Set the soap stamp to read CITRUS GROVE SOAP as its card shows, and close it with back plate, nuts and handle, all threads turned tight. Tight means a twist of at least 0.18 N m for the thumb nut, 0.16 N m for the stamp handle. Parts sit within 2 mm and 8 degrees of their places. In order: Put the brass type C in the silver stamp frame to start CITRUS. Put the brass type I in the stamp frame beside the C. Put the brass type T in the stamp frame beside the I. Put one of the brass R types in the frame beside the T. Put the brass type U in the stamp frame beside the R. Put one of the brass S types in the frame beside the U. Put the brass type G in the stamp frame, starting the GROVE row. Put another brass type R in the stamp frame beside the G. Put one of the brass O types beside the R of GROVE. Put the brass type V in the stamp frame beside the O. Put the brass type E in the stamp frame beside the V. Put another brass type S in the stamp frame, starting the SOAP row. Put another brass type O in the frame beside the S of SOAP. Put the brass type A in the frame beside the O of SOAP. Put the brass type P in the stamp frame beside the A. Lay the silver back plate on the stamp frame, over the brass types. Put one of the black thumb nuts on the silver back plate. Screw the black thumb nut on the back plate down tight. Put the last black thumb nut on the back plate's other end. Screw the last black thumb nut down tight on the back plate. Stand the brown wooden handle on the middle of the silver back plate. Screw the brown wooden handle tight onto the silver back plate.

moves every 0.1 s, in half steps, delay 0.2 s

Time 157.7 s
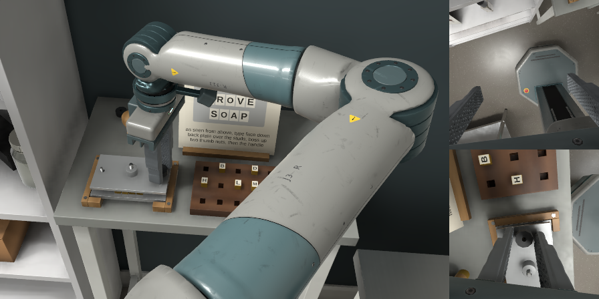C546 R479668396500600500480500402032e552587353 L395598352500600500599500483128e311524348

R501500497502354499500e500504500
R499498498502354499500
R499498498502356499500
R499498498500356500500
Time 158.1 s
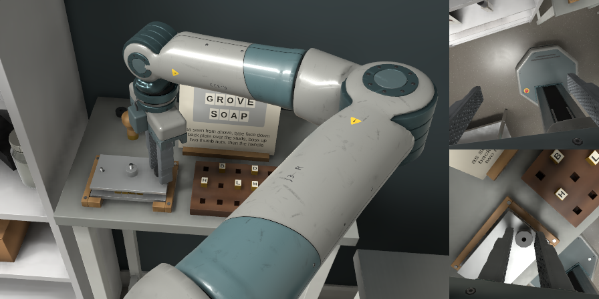C546 R479668396500600500560500420032e552588353 L395598352500600500599500483128e311524349

R502498499500356500500e500502500
R502498499500356500500
R501498497502356499500
R499498498502380499500
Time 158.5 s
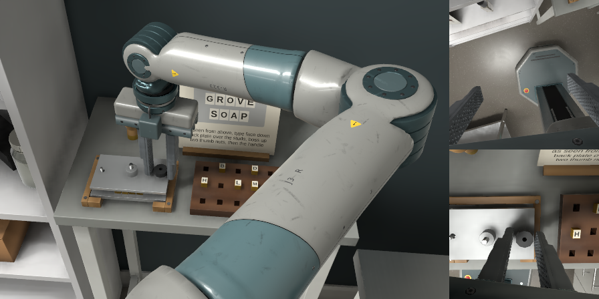C546 R479668396500600500600500492032e552589353 L395598352500600500599500483128e311524348

R499498498502424499500
R501498497499466498500
R501500497
hold
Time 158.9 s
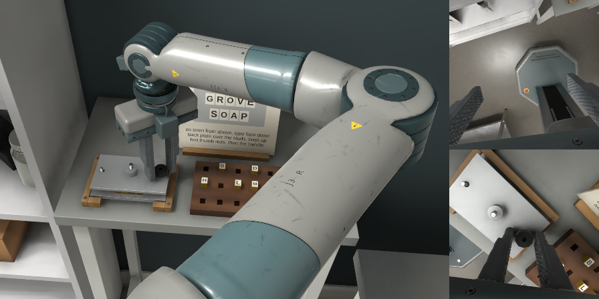C546 R479668396500600501580500561032e552589353 L395598352500600500599500483128e311524348

hold
R499498498500500500468
hold
hold
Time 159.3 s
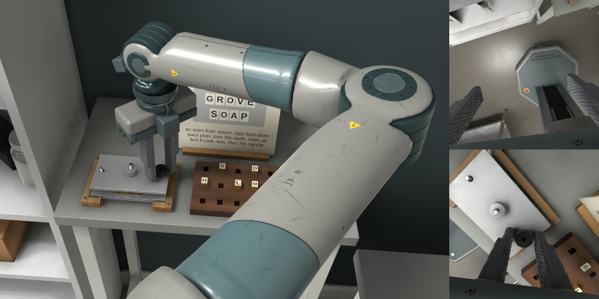C546 R479668396500600500578500562032e552589353 L395598352500600500599500483128e311524348

hold
R501498497500508500500
R501498497500548500500
R501498497500592500500e500492500
R499498498500626500500
